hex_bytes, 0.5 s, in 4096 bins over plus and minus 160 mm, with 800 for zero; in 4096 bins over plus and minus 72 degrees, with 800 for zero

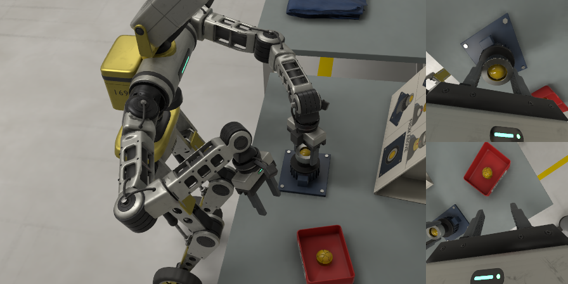R 21 1127 825, 32 92 -23, -58 0 -82, 57. L 140 1227 1057, -1 100 -1, 58 0 -82, 58. Base. Camera 1315, -8 73 68, 99 11 0

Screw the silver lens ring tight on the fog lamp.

8008008008008008007A87FC7FF7E87F4807E518FD800800800
